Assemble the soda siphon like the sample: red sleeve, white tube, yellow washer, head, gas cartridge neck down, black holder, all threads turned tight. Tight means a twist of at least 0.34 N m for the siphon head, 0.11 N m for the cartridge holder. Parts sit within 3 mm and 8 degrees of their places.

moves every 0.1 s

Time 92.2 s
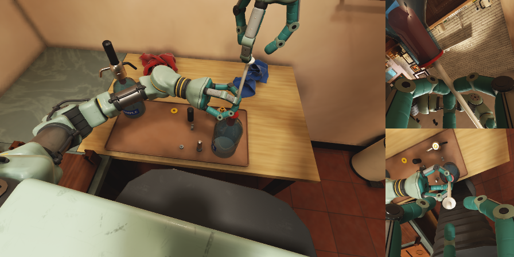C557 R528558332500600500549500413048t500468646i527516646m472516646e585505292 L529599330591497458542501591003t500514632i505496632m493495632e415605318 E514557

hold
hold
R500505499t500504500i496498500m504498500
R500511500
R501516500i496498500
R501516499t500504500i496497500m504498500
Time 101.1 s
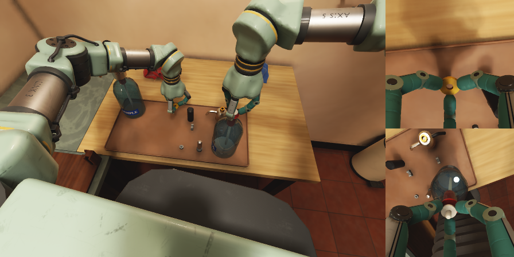C557 R528606331500600500549500413024t500479646i516510646m482510647e591536301 L481653374500600501595500530023t500520632i517490632m483490632e426569337 E514557

R509468504504489505500t500485500i515508500m487508499 L526451475499489500500m504502498
R521470512508478510500t500478500i521511500m481511499 L529452473499488500500
R534482519514467514500t500474500i524513500m477513500 L531454472500487500500
R543494521519460516500t500473500i525514500m476514500 L532455471500486500500
R546507516524456516500t500475500i525514500m476514500 L533456471499485500500
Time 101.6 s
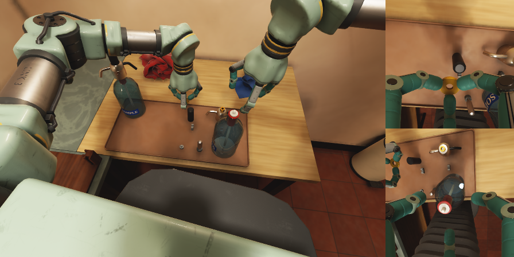C557 R536597337485598511573519435084t500449647i542524647m457524647e605534292 L492634364500600500588500547023t500520632i517490632m483490632e428559339 E514557

R545514510528455515500t500483500 L533457470499485500500
R540520501531456513500t500491500 L532458470499485500500
R536523494534458511500 L532459469500485500500
R530526486537460508500 L533460469500485500500
R525527480539462507500 L534462468499486500500
